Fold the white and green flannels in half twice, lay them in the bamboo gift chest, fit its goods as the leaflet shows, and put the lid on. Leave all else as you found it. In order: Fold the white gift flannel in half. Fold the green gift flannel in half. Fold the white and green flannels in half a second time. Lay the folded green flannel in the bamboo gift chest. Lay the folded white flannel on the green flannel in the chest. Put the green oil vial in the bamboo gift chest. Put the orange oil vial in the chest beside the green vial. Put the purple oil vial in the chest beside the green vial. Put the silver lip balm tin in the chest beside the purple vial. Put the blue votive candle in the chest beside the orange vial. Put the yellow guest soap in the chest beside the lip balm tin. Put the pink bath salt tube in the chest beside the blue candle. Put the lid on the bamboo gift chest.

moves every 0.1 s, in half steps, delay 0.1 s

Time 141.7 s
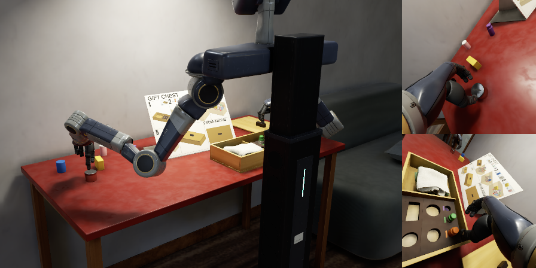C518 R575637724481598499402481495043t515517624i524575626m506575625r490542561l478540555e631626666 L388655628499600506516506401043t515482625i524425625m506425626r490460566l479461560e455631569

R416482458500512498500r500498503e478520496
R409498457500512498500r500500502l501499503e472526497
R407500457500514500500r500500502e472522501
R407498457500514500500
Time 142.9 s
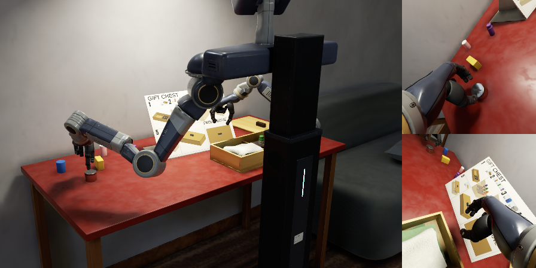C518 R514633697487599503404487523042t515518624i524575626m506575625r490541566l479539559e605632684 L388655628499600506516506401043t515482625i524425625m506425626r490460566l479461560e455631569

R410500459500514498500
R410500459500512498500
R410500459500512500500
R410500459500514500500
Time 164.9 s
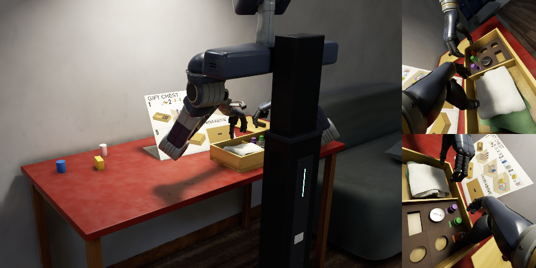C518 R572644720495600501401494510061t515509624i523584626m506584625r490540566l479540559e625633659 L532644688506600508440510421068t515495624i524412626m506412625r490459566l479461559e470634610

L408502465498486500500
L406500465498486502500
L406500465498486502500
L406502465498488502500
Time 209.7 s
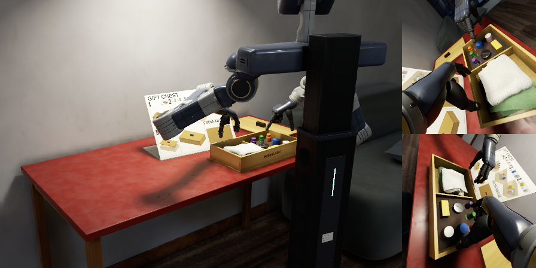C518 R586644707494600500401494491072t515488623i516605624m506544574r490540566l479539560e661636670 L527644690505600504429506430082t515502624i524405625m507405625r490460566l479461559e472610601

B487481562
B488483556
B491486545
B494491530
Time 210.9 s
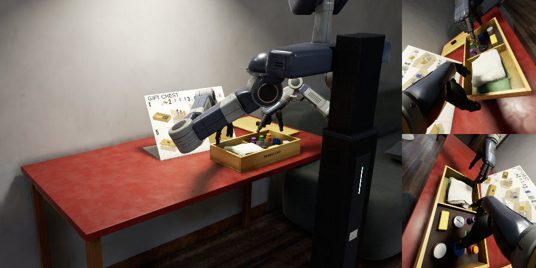C518 R575644702495600499405494470072t515488623i516605624m506544574r490540566l479539560e657636681 L522644673503600505446506416082t515502624i524405625m507405625r490460566l479461559e484610577

hold
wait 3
R503502530500510500500t500505502i499498501
R504504562500522500500t500508502
R506506580500530500500t501512503i500493502m500500498r500500499l500501498
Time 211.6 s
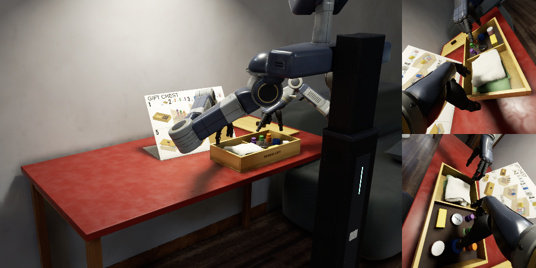C518 R576644709495600499403495478068t515491624i515603624m506544574r490540566l479539560e657635683 L521644673503600505446506416082t515502624i524405625m507405625r490460566l479461559e484610577

R507508590500534500500t500501500i500497501m500499500r499500500l500501500
R505508596500534500500t500502501i500493502m500500499l500500499
R505506596502534502500t500495499i500501500m500500501r500500501l500500501
R505506594502534502500e501482526
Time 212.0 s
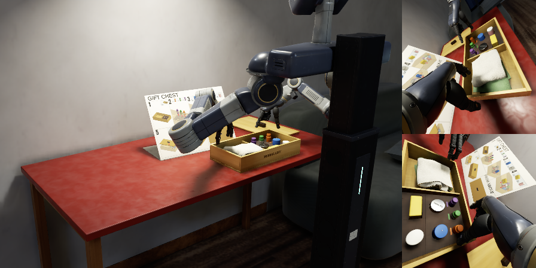C518 R577646730494600500400494504060t515495625i515598626m506543573r490540566l479539559e656633687 L521644673503600505446506416082t515502624i524405625m507405625r490460566l479461559e484610577

R505508594502536500500t500498499
R505508594502536500500
R507506594502534500500
R507506596502534500500
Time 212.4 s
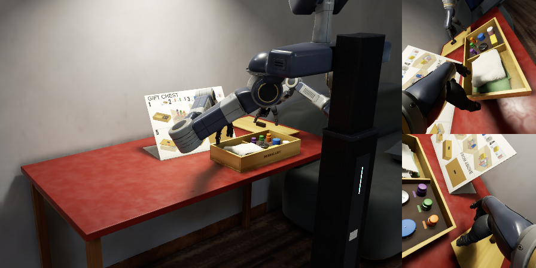C518 R578648752495600501405495530064t515494624i515600625m506544574r490540566l479539560e655628694 L521644673503600505446506416082t515502624i524405625m507405625r490460566l479461559e484610577

R505508594502534502500
R505508594502536502500
R505506594502536500500e482470540
R503506594502534500500
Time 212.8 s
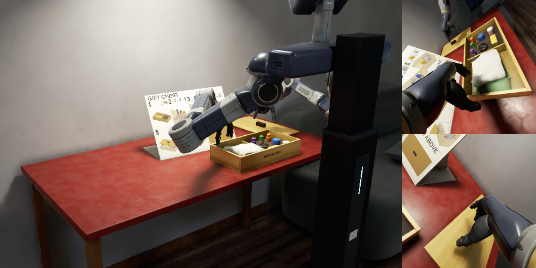C518 R579650773495600503416495554064t515493624i515600625m506544574r490540566l479539560e651623702 L522644673503600505446506416082t515502624i524405625m507405625r490460566l479461559e484610577

R505506594502534500500
R505506590502534500500
R504508582502530500500
R504516558502522500500
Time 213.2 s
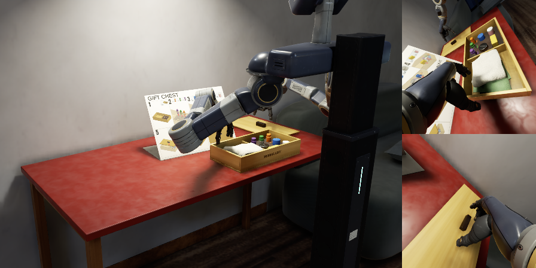C518 R580652794496600503432495573064t515493624i515600625m506544574r490540566l479539560e644615710 L522644673503600505446506416082t515502624i524405625m507405625r490460566l479461559e484610577

R501524532502514500500
R501516514
hold
hold
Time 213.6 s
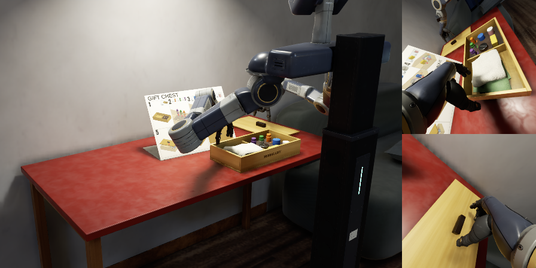C518 R580655798496600504437495577064t515493624i515600625m506544574r490540566l479539560e641614712 L522644673503600505446506416082t515502624i524405625m507405625r490460566l479461559e484610577

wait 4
R500498498
hold
hold
R500510496t500505500i500498500
R499524494t500506500i500497500
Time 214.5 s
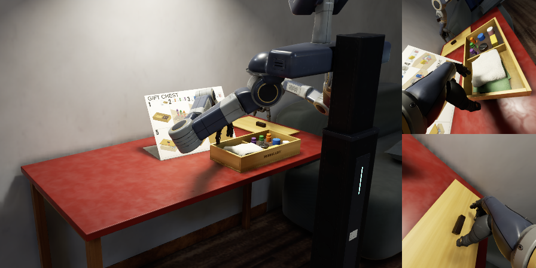C518 R580656798497600504437494577064t515493624i515600625m506544574r490540566l479539560e641614712 L522644673503600505446506416082t515502624i524405625m507405625r490460566l479461559e484610577

R499530494
R500530496t500505500i500501499
R500526496t500506500i500503498
R500520496t500506500i500504498
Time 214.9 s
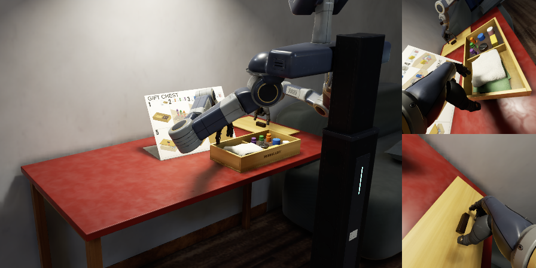C518 R580663798497600504437495577053t515501624i515593627m506544574r490540566l479539560e640617710 L522644673503600505446506416082t515502624i524405625m507405625r490460566l479461559e484610577

R502512498t500505500i500509498
R502506498t500505500
R500502498t500505500
Rt500505500
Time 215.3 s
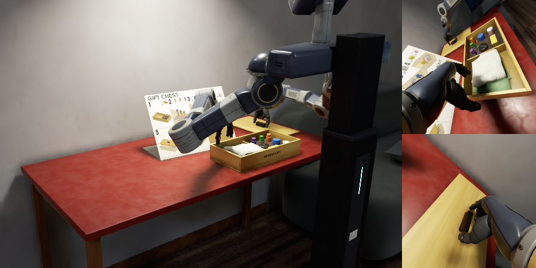C518 R580665798497600504437494577050t515507624i515600626m506544574r490540566l479539560e639617710 L522644673503600505446506416082t515502624i524405625m507405625r490460566l479461559e484610577

Rt500504500
R502498498t500504500
Rt500503500i500497501
Rt500509499i500491502m500500498r500501498l500500498
Rt501516499i500483503m500500497r500500497l501500497
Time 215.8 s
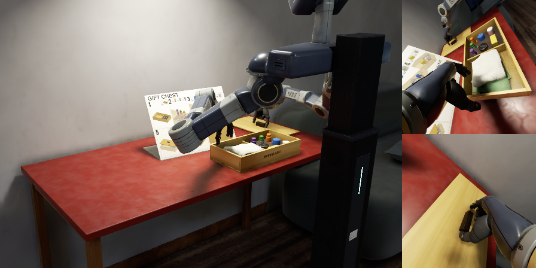C518 R580666798497600504437494577047t515511624i515601625m506544574r490540566l479539560e639617710 L522644673503600505446506416082t515502624i524405625m507405625r490460566l479461559e484610577

Rt501519498i500482503m500500497r500500497
Ri500487501m500500497r500500497l501501497
Rt501517497i501486500m500500497r500500497
Rm500500497r500500497l500500498
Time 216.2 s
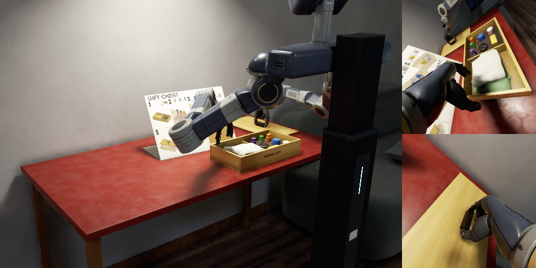C518 R580666798497600504437494577034t515517624i515588628m506544570r490540562l479540556e639617710 L522644673503600505446506416082t515502624i524405625m507405625r490460566l479461559e484610577

Rm500500497r500500497l500500498
Rt501518497m500500497l500500498
Rt501517497m500500497r500501497l500501498
R500494498
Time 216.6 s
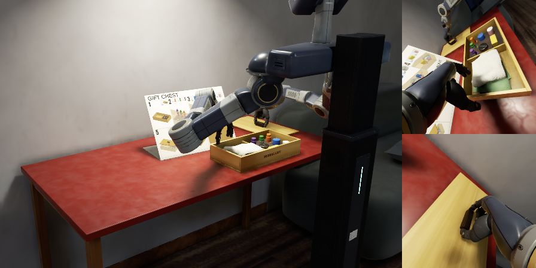C518 R580666798497600504437495577033t515518624i516588627m506544566r490540559l479540553e639617710 L522644673503600505446506416082t515502624i524405625m507405625r490460566l479461559e484610577

R500490498i501486500m500501497l500501498
R500480498t501518496i500485499r499501499
R502468498
R502452498e511484509
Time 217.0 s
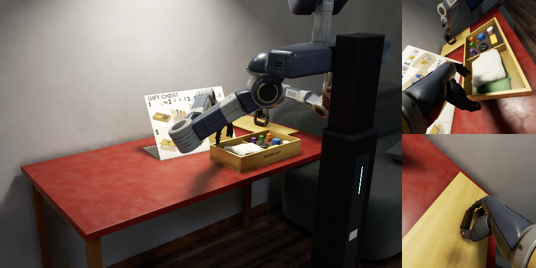C518 R580664798497600504437495577033t515519624i515588627m506545563r490541557l478541551e640617710 L521644673503600505446506416082t515502624i524405625m507405625r490460566l479461559e484610577

R500434498i501484500r500501499
R500424498
R500424496
R500434498
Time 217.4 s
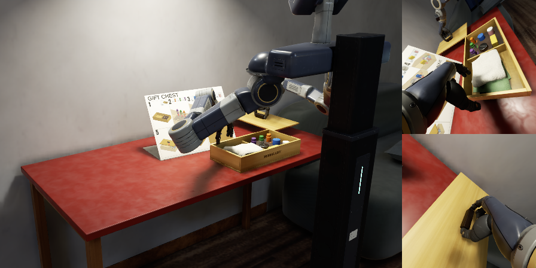C518 R580650798497600505437494577032t515520624i515589627m506545563r490542556l478541551e642612713 L522644673503600505446506416082t515502624i524405625m507405625r490460566l479461559e484610577

R500448498
R502472498
R502488498
hold
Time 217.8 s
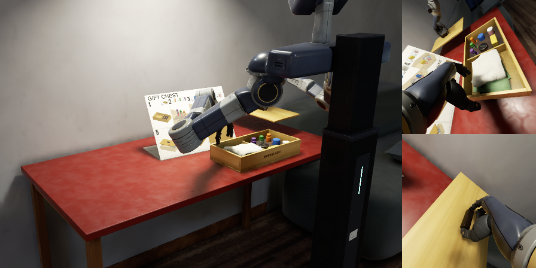C518 R580642798497600504437495577032t516520624i515589627m506545563r490542556l478541551e642610714 L522644673503600505446506416082t515502624i524405625m507405625r490460566l479461559e484610577

hold
R519496472500488500500 L480498480
R539496444500476500500e548526473 L458498462
R554494431500470500500e557530464 L445498447
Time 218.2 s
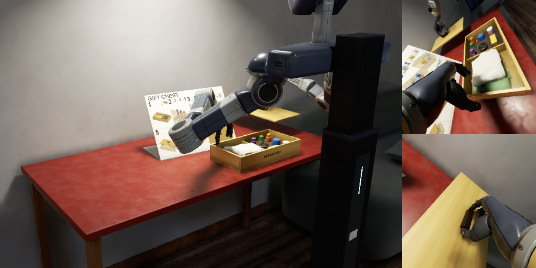C518 R583642794497600504432495573032t516520624i515589627m506545563r490542556l478541551e648613711 L518644671503600505446506416082t515502624i524405625m507405625r490460566l479461559e485610572

R557494424500466500500e552530461 L438500442
R559496422500464500500e548528459 L436500444
R557498422498462500500e542524460 L441500451
R557498422498462498500e538520460 L454500460
